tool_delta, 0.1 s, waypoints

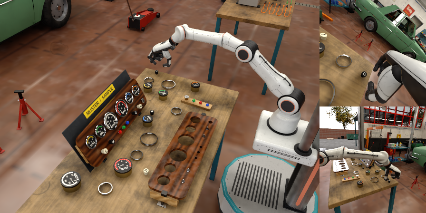R 32 1065 1762, 0 100 0, -92 0 39, 26, tips 24 34 155, 24 100 156, 9 62 106, -14 57 94, -30 56 85. Base. Camera 1114, 2 62 78, 100 -3 0

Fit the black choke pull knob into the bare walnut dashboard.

R515515539500500501499t500500500i500500500m500500501r500500501l501500500 B500500500
